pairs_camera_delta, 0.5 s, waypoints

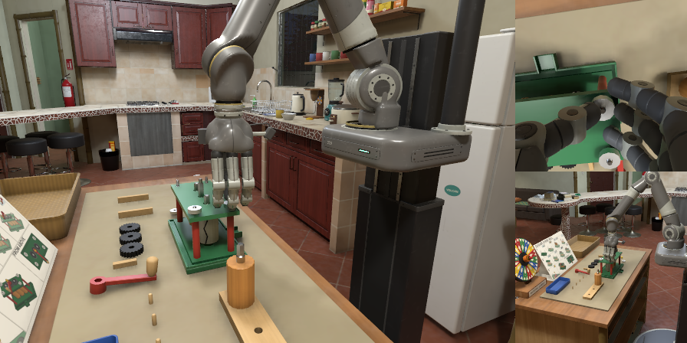R -61 54 726, -1 96 27, 22 27 -94, 14, tips 0 -13 172, 30 15 177, 0 25 179, -30 14 177. Base. Camera 412, 0 -96 -26

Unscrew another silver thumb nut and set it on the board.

position x=-1 y=+4 z=+1 rotation rx=-0.5 ry=+0.0 rz=-0.3 grip=+42 thumb thumb_x=+0 thumb_y=-36 thumb_z=+4 index index_x=+0 index_y=+16 index_z=+1 middle middle_x=+0 middle_y=+8 middle_z=-1 ring ring_x=+0 ring_y=+18 ring_z=+1 | base forward=+0 left=+0 turn_left=+0.0
